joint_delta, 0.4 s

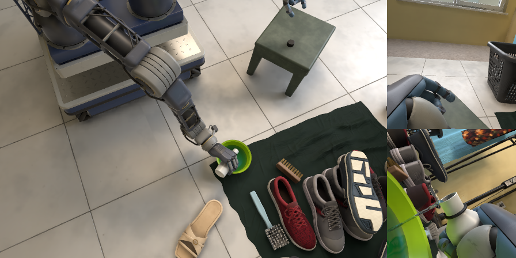R joints -29 100 8 72 10 -71 -25, 748 190 73, 68 8 -73, 63 45 64, 0, tips 14 36 100, 18 43 103, 4 33 100, -10 39 100. L joints 109 54 34 133 -14 -54 37, 393 598 350, 79 21 -58, 26 -97 0, 32, tips 13 -9 104, 13 -70 105, 6 -37 62, -8 -34 55. Torso joints 10. Camera 912 -46 1015, -36 17 -92, 42 91 0

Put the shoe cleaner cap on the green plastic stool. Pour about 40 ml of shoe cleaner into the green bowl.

Rt504529481i498481490m500497498r500498499 L500500500500500500500501t500500500i500500500m500500500r500500500
